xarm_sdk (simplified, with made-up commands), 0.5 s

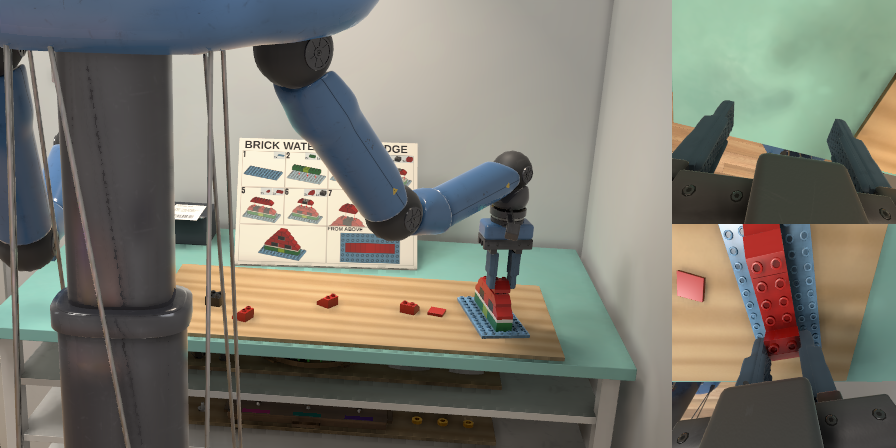R 429 -634 103, 0 0 -100, 7 -100 0, 30. L 508 194 112, 0 0 -100, 0 -100 0, 94. Base. Camera -1262 -209 767, 95 -5 -31, -5 -100 4
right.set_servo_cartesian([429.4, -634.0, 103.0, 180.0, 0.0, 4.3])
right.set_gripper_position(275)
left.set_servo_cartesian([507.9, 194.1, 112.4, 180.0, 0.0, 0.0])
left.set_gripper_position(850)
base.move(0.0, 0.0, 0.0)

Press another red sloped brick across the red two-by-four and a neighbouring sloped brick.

right.set_servo_cartesian([429.5, -634.0, 105.9, 180.0, 0.1, 4.3])
right.set_gripper_position(1)
left.set_servo_cartesian([508.1, 193.8, 112.2, 180.0, 0.0, 0.0])
base.move(0.0, 0.1, 0.0)
